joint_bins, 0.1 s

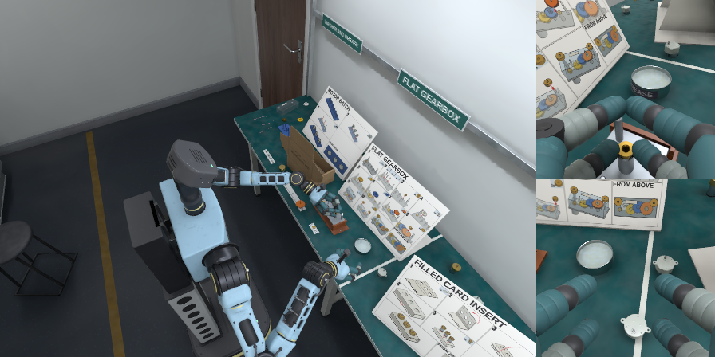R joints -10 51 8 135 39 -64 112, 498 -290 154, 79 14 -60, 17 -98 0, 39, tips 19 -28 131, 19 28 131, -19 28 131, -19 -28 131. L joints 36 17 -39 79 78 -41 41, 606 -41 93, 43 -83 -35, -89 -45 -3, 0, tips 19 7 130, 19 -7 130, -19 -12 131, -19 13 132. Torso joints 662. Base. Camera 52 -655 1259, 24 60 -76, 91 -42 -4

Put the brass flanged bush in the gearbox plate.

128 128 128 128 128 128 128 90 128 128 128 128 128 128 128 128 128 128 128 128 128 128 128 128 128 128 128 0 128 128 128 128 128 128 128 128 128 128 128 128 128 128 128 128
